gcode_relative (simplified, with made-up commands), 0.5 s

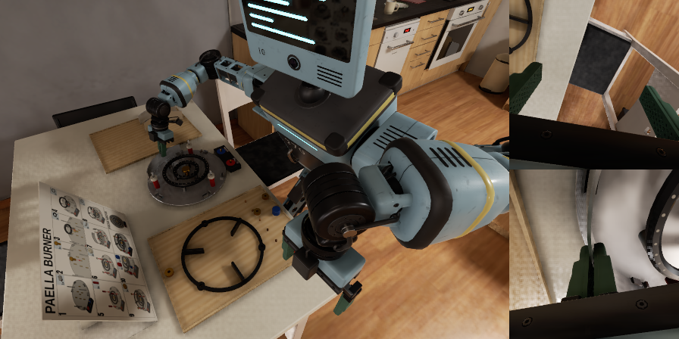R 435 -519 51, 20 6 -98, -22 98 1, 3. L 465 336 354, 0 0 -100, 0 100 0, 110. Base. Camera 666 440 815, -44 -57 -70, -79 62 -1

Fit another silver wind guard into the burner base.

T1 G91 G1 X0.1 Y0.9 Z0.8 A0.0 B0.0 C0.0 S13.7
